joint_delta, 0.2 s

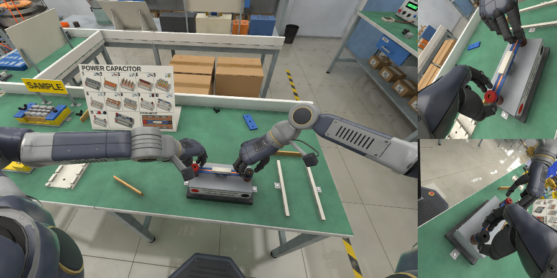R joints 45 84 -98 93 118 -65 -68, 412 -93 138, 0 0 -100, -29 96 0, 32, tips 15 23 124, 24 70 125, 6 70 125, -10 40 66, -21 39 60. L joints 51 86 -105 121 53 -51 45, 409 90 137, -1 1 -100, -79 61 1, 32, tips 14 -23 124, 24 -71 126, 6 -70 125, -10 -40 66, -21 -39 60. Torso joints 593. Base. Head 6 50. Camera 110 8 649, 64 7 -77, 11 -99 0

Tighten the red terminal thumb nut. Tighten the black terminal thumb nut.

R418489523406524351313501t500500500i500500500m500500500r500500500l501500500 L434431523527355281777499t500500500i500500500m500500500r500500500l500500499 B500500500
